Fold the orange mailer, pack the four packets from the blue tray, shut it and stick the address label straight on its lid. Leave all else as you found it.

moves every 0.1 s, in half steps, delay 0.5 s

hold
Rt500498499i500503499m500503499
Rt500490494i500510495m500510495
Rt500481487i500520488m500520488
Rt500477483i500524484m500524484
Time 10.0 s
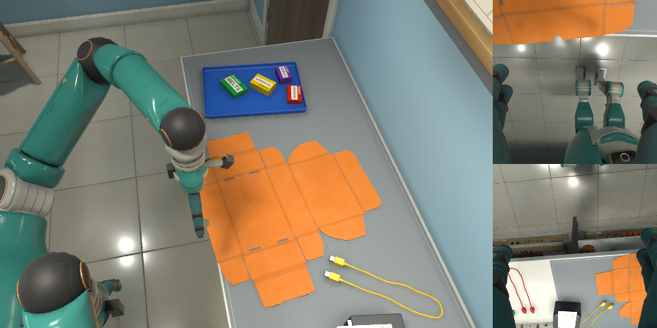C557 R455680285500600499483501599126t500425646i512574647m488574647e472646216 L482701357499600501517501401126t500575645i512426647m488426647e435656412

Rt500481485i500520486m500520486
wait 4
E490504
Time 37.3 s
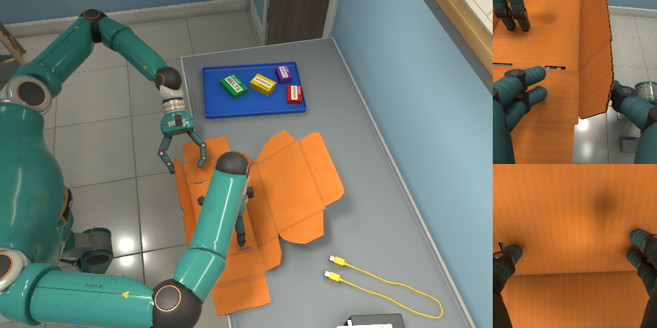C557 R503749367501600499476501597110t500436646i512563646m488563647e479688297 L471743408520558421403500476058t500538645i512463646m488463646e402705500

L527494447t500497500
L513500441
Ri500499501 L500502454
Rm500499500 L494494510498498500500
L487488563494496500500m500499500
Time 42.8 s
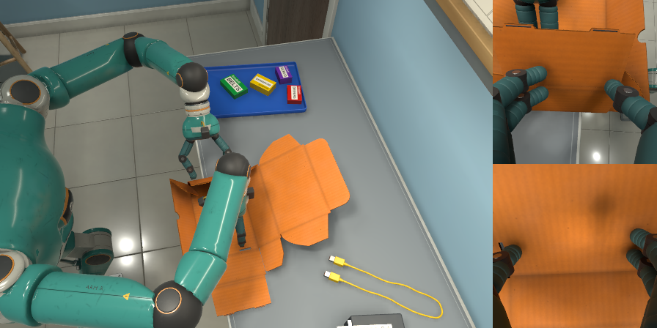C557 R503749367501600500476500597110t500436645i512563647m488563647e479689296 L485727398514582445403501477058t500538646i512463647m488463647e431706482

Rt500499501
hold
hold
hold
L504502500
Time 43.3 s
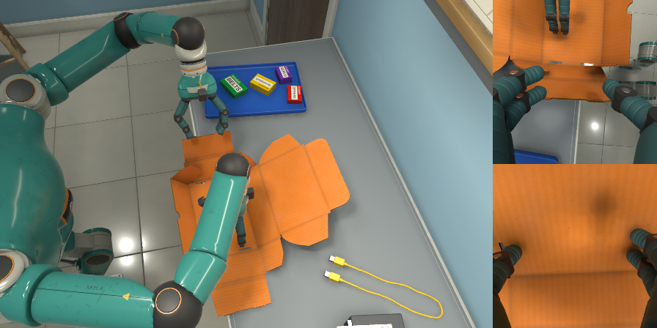C557 R503749367501600500476500597110t500436645i512563647m488563647e479689296 L483711411510590457403500476059t500538646i512461647m488462647e431693482

L506502500
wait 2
L518506461510498497500
L532512424518496493500e551480442
L532534420514496495500e547492444
L523560437506496496500
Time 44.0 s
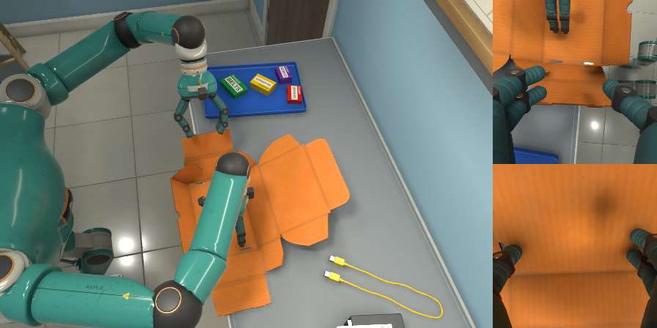C557 R503749367501600500476500597110t500436646i512563647m488563647e479689297 L484711411510590457403500476058t500538646i512462647m488462647e431693482

Ri500499500 L516578453502498498500
L514586461
L509592472
L507594486
L504584494
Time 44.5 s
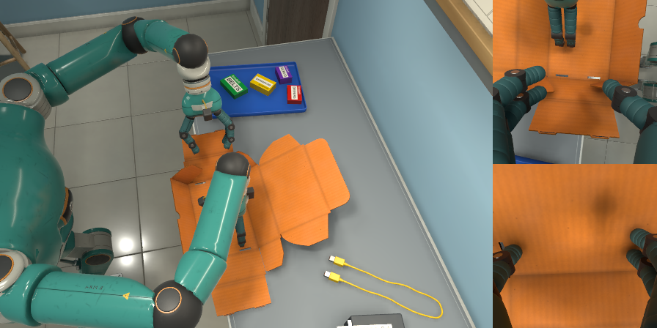C557 R503748367501600500476501597110t500436646i512563647m488563647e479689297 L488714399514593466403506475058t500538646i512462647m488462647e439691473

L504570494
Rm500501500 L504554494
L504544494i500501500
L502530498t500501500
Li500501500m500501500
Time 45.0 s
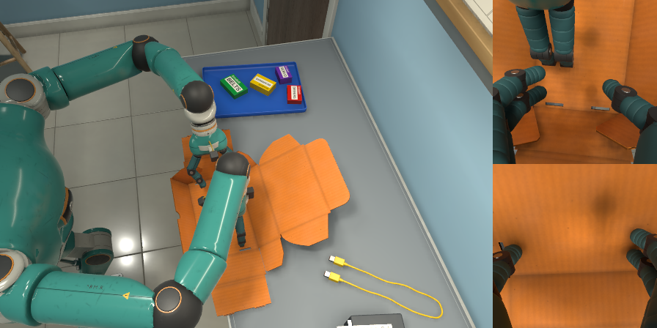C557 R503749367501600500476501597110t500436646i512563646m488563647e479689297 L491740390515593467404507474058t500538646i512462647m488462647e442705469

Lt500501501m500501500
hold
R500522492t500496499i500504501m500506499 L504526498i500502499
R497488482t500488499i500514500m500516498 L502518498t500501502
R495450472504502504500t500478493i500525493m500526491 L502510498t500501502i500502500m500502501
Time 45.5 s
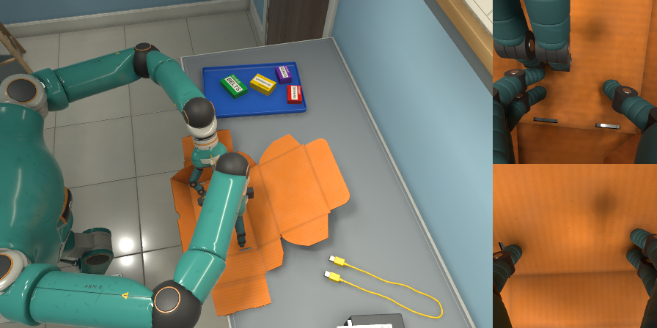C557 R503749367501600500476501597110t500436646i512563646m488563647e479689297 L491747389516593466404507474058t500537645i512462647m488462646e441709469

R496436466510514506500t500474486i500526486m500527486 Li500500501
R494452462515526511500t500474482i500526483m500526483 L500510498
R494466458517530513500t500481485 Li500499500
R496468458517530513500i500510492m500510493
R496468460517530515500m500503498e475488443
R496468460517530515500t500499499
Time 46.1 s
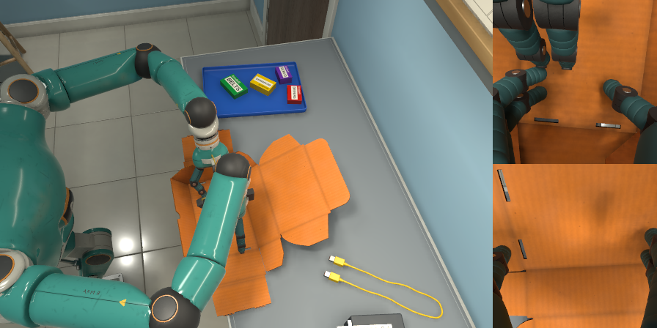C557 R502742363500600502478498598126t500421642i512581644m488581643e478687293 L491747389515593466403506475057t500538646i512464646m488463647e442708469

R498468460515530513500 Lm500500499
R500472462515530515500
R505480472515528519500
R511488479513528521500 Lt500502500
R513492483511526523500 Lm500499500
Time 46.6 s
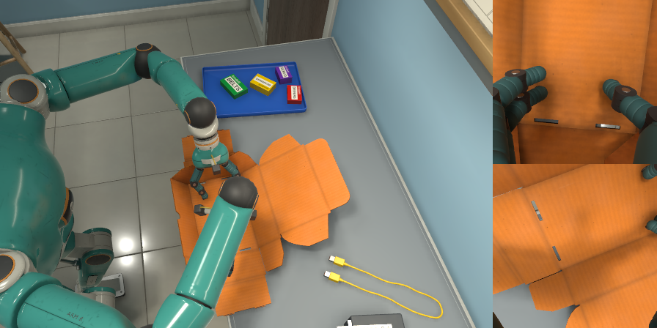C557 R500731351490597521511480597126t500398625i512601629m488603628e470683274 L491747389515593466403506475057t500538646i512463646m488463647e442708469

R513490483513526525500
R511490483513526523500 Lt500502500
R511492483513528523500
R513492483513528523500
R513492483511526523500
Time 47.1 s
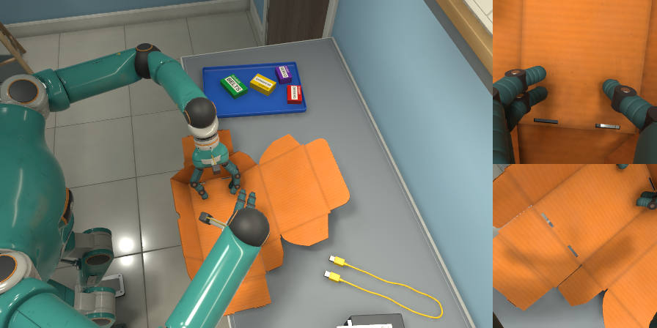C557 R501725344482591537541473587126t500398625i512601630m488603628e465684265 L491747389515593466403506475057t500538646i512463646m488463646e442708469

R511490483511526523500
R511490483513526523500e485500481 Lm500500501
R513492483513524525500
R513496485511522529500
R511500485508520530500
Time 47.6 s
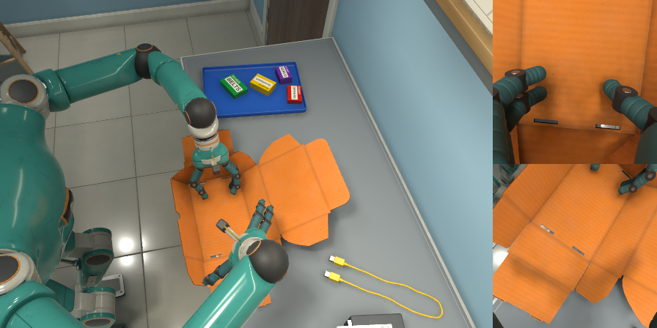C557 R504722340476582552565474571126t500398625i512601630m488603628e463686261 L491747389515593466403506475058t500538645i512463646m488463646e442709469

R511498483508518530500
R513498483508516530500
R513498485508518530500 Lt500502501
R511500485508518532500
R513498483508518532500 Lm500499500
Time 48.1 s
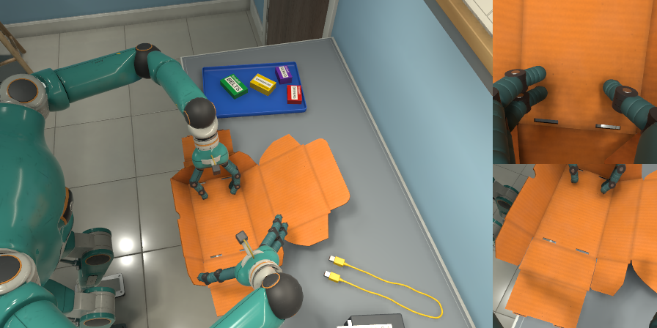C557 R507720335471568567586488550126t500398625i512601630m488603628e461688258 L491747389515593466404506474058t500538645i512463646m488463647e442708469

R513500483508518530500e500526498
R511500485508518530500e502536496
R511502487508516532500e500538498
R513504489508512532500e506536506
R514508493508510534500e513540515
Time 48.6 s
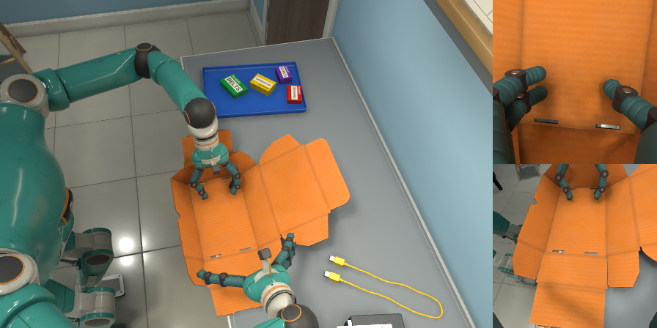C557 R510719331465552578593512534126t500398625i512601630m488603628e461691258 L491747389515593466404506474058t500538645i512463646m488463647e442708469

R516512499506508536500e515548523
R516514501506506536500e515550527
R516514499508506536500e517548529
R516514499508506536500e513546529
R514514499506506536500e509544526 Lm500499500
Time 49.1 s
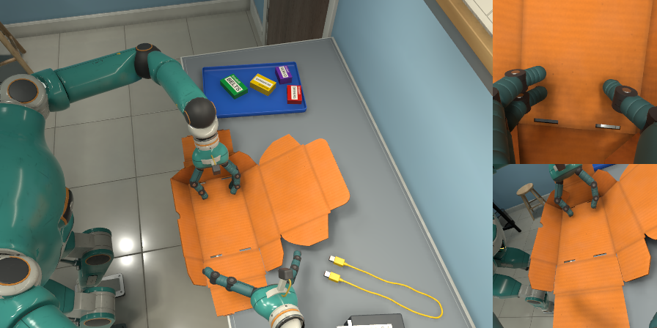C557 R513719328463535586590538523126t500398625i512601630m488603628e462701259 L491747389515593466404506474058t500538646i512463646m488463647e442708469

R514516501506506536500e507542526
R514518503506506534500e505542526
R509532510505506526500e501548524
R503544522505502518500e499548526
R496532542509496512500e502540532
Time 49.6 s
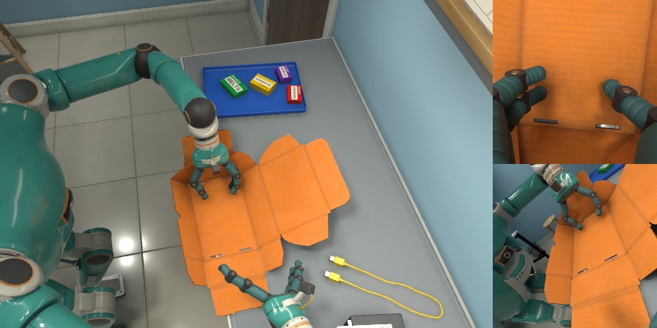C557 R517722328460516590573565521126t500398625i512601630m488603628e466714266 L491747389515593466404506474058t500538646i512463646m488463647e442708469

R489516554514490505500
R482514533513488487500
R478520505509490472500
R476524491508492466500
R476526491508492464500m500502498
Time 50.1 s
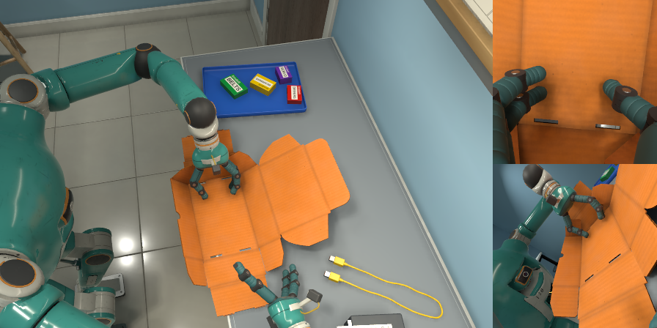C557 R518729333460501592557579524126t500398625i512601630m488602629e467726274 L491747389515593466403506475058t500538646i512463646m488463646e442708469

R476526491508492464500 Lm500499501
R479524489508492466500
R480524491508492466500m500502498
R482524493506494464500i500502498m500502498
R484526495504496464500m500500499
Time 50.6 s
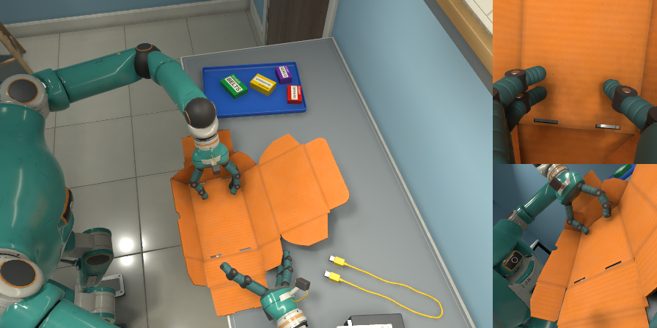C557 R512734336452503588571560537126t500398625i512601630m488601630e466730275 L491747389515593466403506475058t500538646i512463646m488463646e442708469

R486528497502498464500i500503498m500501500
R488530497502498464500m500501499e481504475
R488528497502498464500
R488528497502498464500 Lm500498500
R488526501502500466500
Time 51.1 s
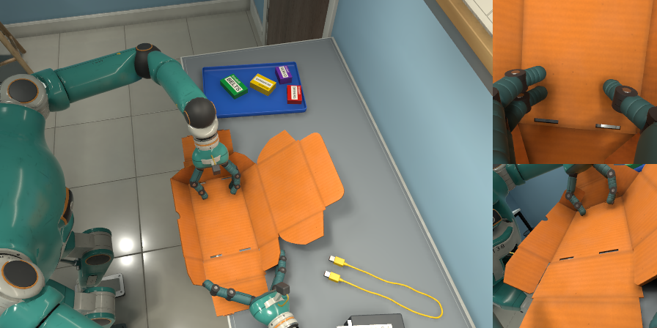C557 R507741334450514585584530544126t500398625i512601630m488601629e463733271 L491747389515593466404506475058t500538646i512463646m488463647e442708469

R489516515503506480500i500498502
R490506532502512494500i500497502
R492502540502516500500i500497502
R494498540504516502500i500497502
R492498540504516502500
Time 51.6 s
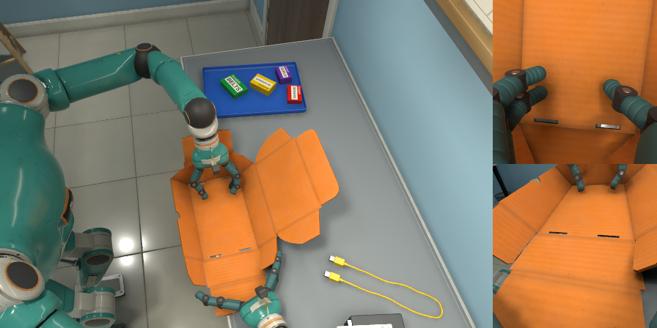C557 R503749333456529585589499546126t500398625i512605626m488601629e457735264 L491747389515593466403506475058t500538646i512463646m488463647e442708469

R492500542504516500500
R492500542504516500500i500501499e483510489
R492500542502514502500 Lm500499500
R493500526500508502500
R495498512500502500500i500501499
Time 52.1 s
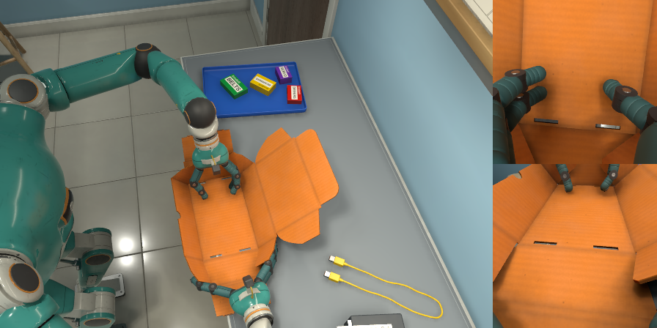C557 R501749343469528591594497533126t500398625i512601630m488601629e451740261 L491747389515593466403506475058t500538646i512463646m488463647e442708469

Lt500502500
hold
Rm500495503
R498498500m500487508
R498496498m500487508
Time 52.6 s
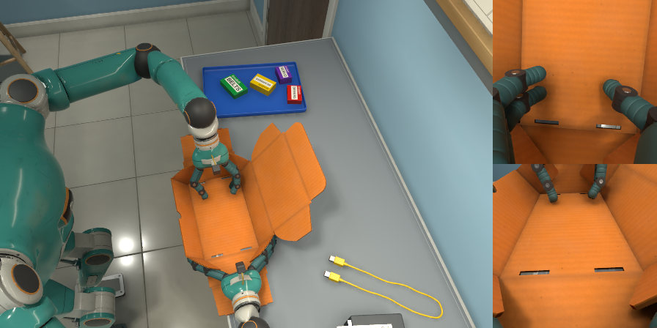C557 R500749350479526594597497522126t500398625i512602629m488601629e448742259 L491747389515593466404506475058t500538646i512463646m488463646e442708469

R500496498m500488508
R500494496m500489508
R500494496m500488508
R500494496m500487507
R500494496t500505504i500496503m500496501
R498494496t500516511i500488509m500489504 Lm500500501
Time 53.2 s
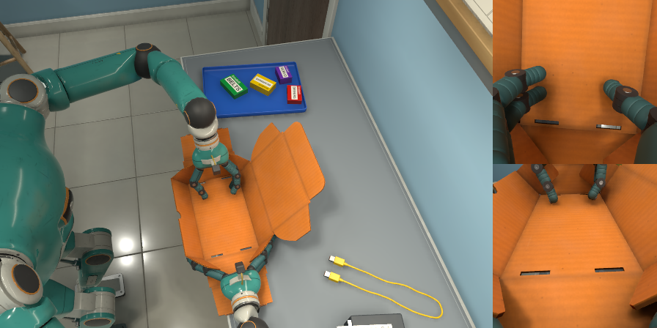C557 R500749350479526594597497523126t500398625i512602629m488588637e448742258 L491747389515593466404507475058t500538645i512463646m488463646e442708469

R498494498t500527515i500479513m500481505 Lt500501501
R500492498t500526514i500479513m500477507
R500492500500500502500t500528513i500476511m500471508
R500494502t500529512i500478507m500467508 Lt500500501
R500494502t500529511i500483505m500467506 Lm500500499
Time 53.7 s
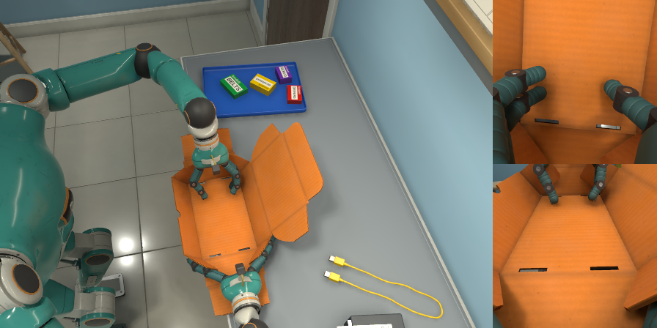C557 R500747348478526594597497523126t500402629i512598632m488579643e448741258 L491747389515593466403507475059t500539645i512463646m488463646e442708469

R500494502t500533511i500487504m500461503
R500494504498502504500t500534511m500459502 Lt500500501
R502494504t500535511i500490504m500458501 Lt500500501
R502494502i500491503
R500494502500502504500
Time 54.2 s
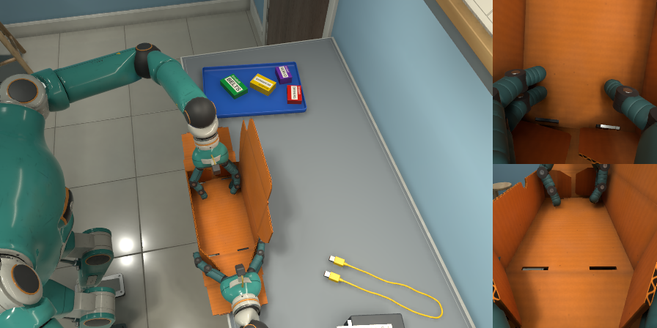C557 R500746347477526594597497524126t500418639i512571645m488569647e448740257 L491747389515593466403506475059t500539646i512463646m488463647e442708469

R502500504t500535510i500493502 Li500499500
R502508504t500530509i500497501m500466503
R502514504t500522508i500504499m500472503
R502516504t500515506i500509497m500476504
Rt500511504i500510496m500480503
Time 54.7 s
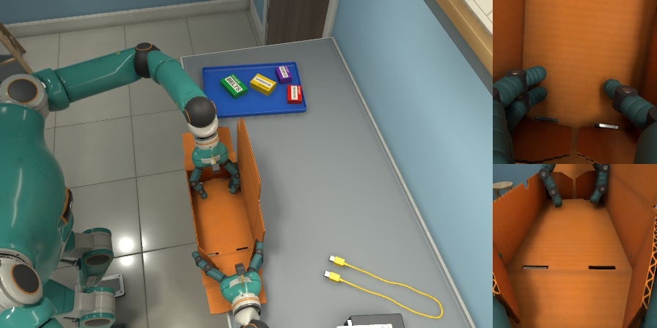C557 R499744347477526594597498525126t500417641i512570646m488568647e449739257 L491747389514593466403506475058t500538646i512464646m488463646e441708469

Rt500507503i500499501m500484503 Lt500499500
Ri500496502m500485503 Lt500499500
Rt500514506i500488504m500478503
Rt500524509i500484505m500469503
Rt500517507i500492502m500475503
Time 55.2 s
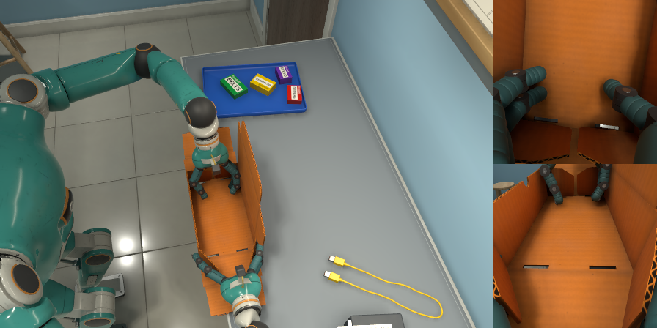C557 R499747347476526594597498525126t500416640i512577644m488568647e448740258 L491747389514593466403506475059t500539646i512463646m488463646e442708469

Rt500522510i500491504m500472501
Rt500519509i500495503m500475501 L502508500t500497500i500502500m500501500
Rt500516508i500498502m500480501 L500480496498494502500t500490500i500510500m500510501
Rt500516508i500499501m500483502 L497442488494488506500t500488500i500512500m500512501
L489416487488482507500t500488500i500512500m500512500
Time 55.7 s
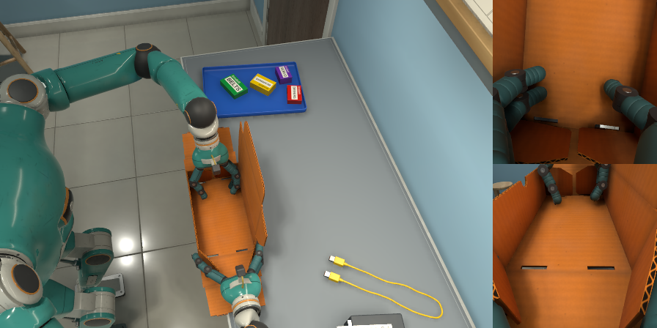C557 R500747347477526594597498524126t500415639i512569647m488567647e448740257 L491747389514593466403506475059t500539646i512463646m488463646e442708469

Ri500497501m500481502 L484414497483476511500t500497499i500502499m500502499
Rt500517508i500494502m500478503 L483424513481474515500t500483495i500512497m500512497
Rm500477503 L485432527479474517500t500497500i500504500m500504500
L484436535479474517500t500489497i500509498m500509498
Ri500494502 L484440537479474517500t500504502i500497501m500498501
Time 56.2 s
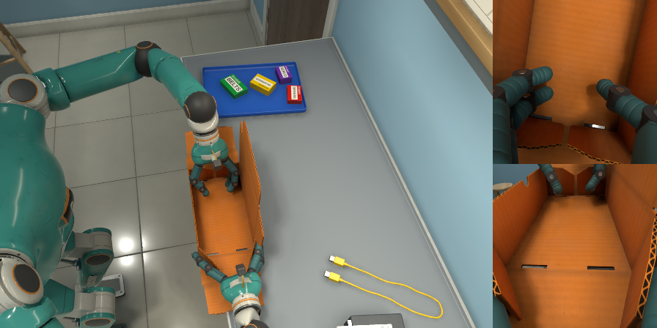C557 R500747348477526594597499524126t500415640i512570648m488567645e448740257 L490737387513592463406500467038t500528646i512473647m488473647e442704468

L485460551479472517500i500498501m500498501e458490548
L490488572479472517500
L492504584479474517500m500499501
L494506586479474517500
L494506586481474517500
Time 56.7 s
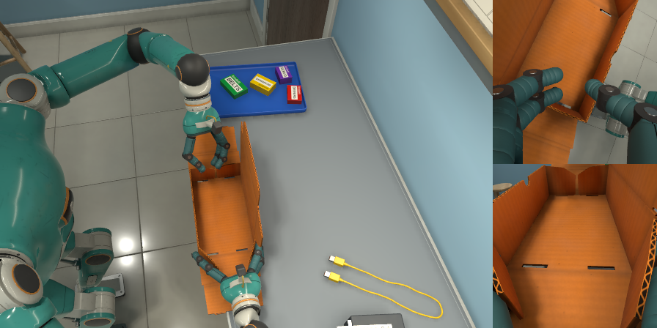C557 R500747347477526594597500524126t500415641i512569648m488567645e448740257 L485718394511585449418479446019t500517643i512481645m488481645e437699476

L492506586481474515500
L492508584479474515500
L492508584479474517500
L496514570481474517500e439498527
L502526548481474517500e451498520
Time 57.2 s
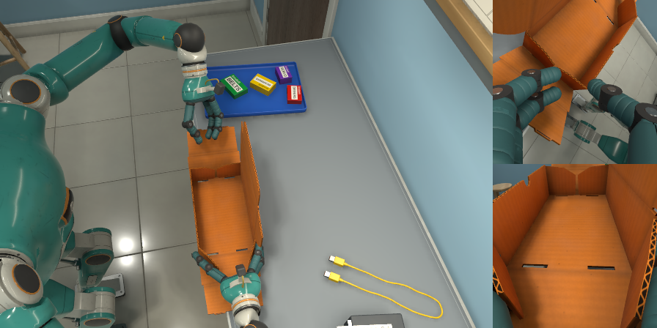C557 R500747347477526594597500524126t500415641i512569648m488567645e448740257 L483717415513576437440455434027t500522645i512478646m488478647e419702492

L505538526481474517500
L507544512479472517500
L508546506479472515500
L508548504481474515500
L511544485487482511500
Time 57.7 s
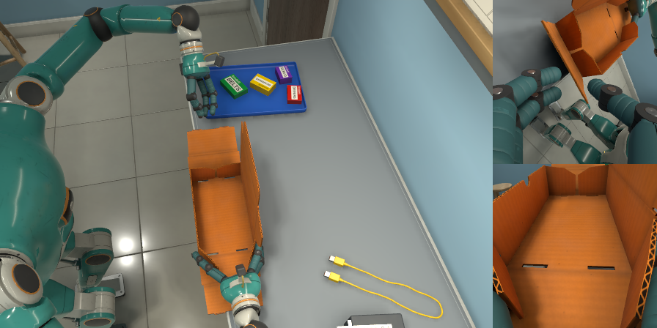C557 R500747347477526594597500523126t500415641i512569648m488567645e448740257 L482720434520566427466435432027t500522645i512478646m488479647e402702500

L512540457
L513514439498498500500
L513480435
L509468432502500500500
L508472430504500502500
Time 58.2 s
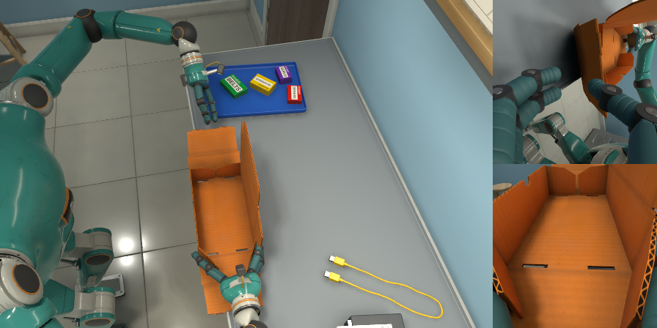C557 R500747348477526594597500523126t500415641i512569648m488567645e448740257 L484732435529556423491421439027t500522645i512478646m488479647e396707502

L503482432
L497494436500500500500
L497510444490502498500t500501500
L504522454478506495500
L508532466474506495500t500501501
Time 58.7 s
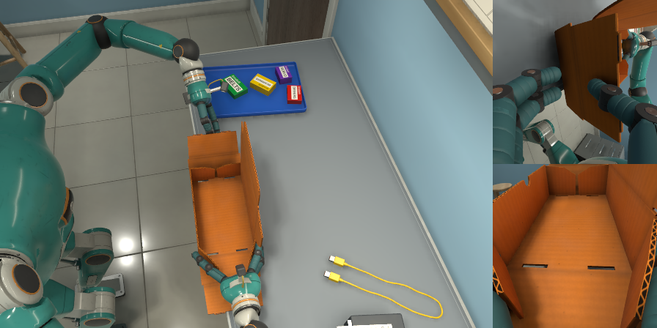C557 R500747347477526594597500524126t500415641i512569648m488567645e448740257 L487730417529557423492421439027t500522645i512478646m488479647e406708498

L509536474476504495500t500501501
L505536484484504497500
L501538486
L501540488t500497499m500495503e500518494
L501542488t500495499m500493504e500512496
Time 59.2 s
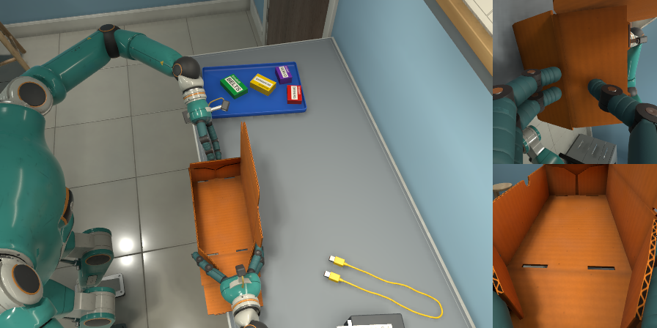C557 R500747347477526594597500524126t500415641i512569648m488567645e448740257 L487731404528548417489416447027t500522645i512478646m488479647e411713495

Ri500496502m500478503 L499534486512498503500t500492498m500490505e508490498
L497522482526494505500t500489498m500488506
L497512482534492508500t500486497m500486506
Ri500493502m500477503 L497512482536492510500t500485497m500486506
Rt500518508i500491503m500476503 L497514484536492510500t500486497m500492503
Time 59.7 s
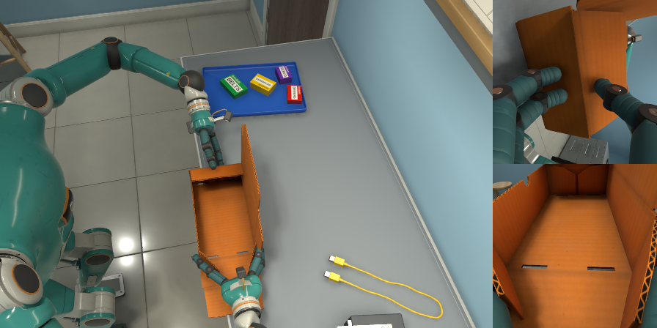C557 R500747346477526594597499524126t500414640i512569648m488567645e448740257 L488738402528539412486411456031t500530647i512478646m488486643e410723493

L497516488538490510500t500488498m500499501
Ri500493502 L497518490540490510500i500502500m500505499
L496520492538492510500t500491499i500503500m500507498
L496518494538492510500m500507497
Ri500495502m500478503 L498516494538490510500i500504500m500507498
